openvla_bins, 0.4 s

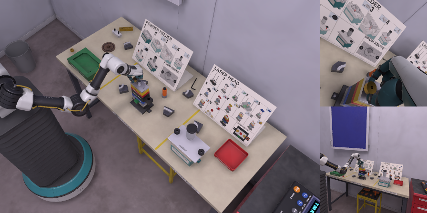R -143 -160 1633, 0 55 84, 80 -50 32, 11, tips 10 28 125, 20 63 126, 6 45 70, -10 42 62, -21 40 56. Base. Camera 1503, 0 -55 -84

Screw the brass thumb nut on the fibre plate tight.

128 128 128 128 128 128 35 128 115 131 126 141 131 128 128 128 128 128 128 128 128 128 128 128 128
